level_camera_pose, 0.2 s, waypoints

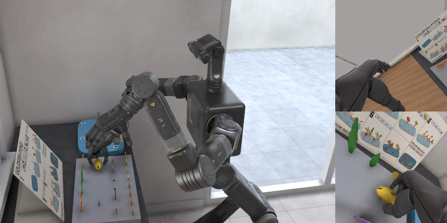R -297 1031 1458, -2 100 0, -99 -2 -15, 27, tips 15 17 124, 15 75 125, 6 44 74, -10 40 66, -21 39 60. L -154 607 954, 0 100 0, 98 0 20, 96, tips 15 12 123, 21 -106 124, 4 -106 125, -13 -107 122, -28 -104 102. Base. Camera 1089, 1 46 89, 100 -3 0
R426758614498600500401498485027t500500500i500500500m500500500r500500500l500500500 L462652489500600500598500520096t500500500i500500500m500500500r500500500l500500500 B500500500

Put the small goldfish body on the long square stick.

R426758614498600500401498485020t500505500i500496500 L461652489500600500598500520096
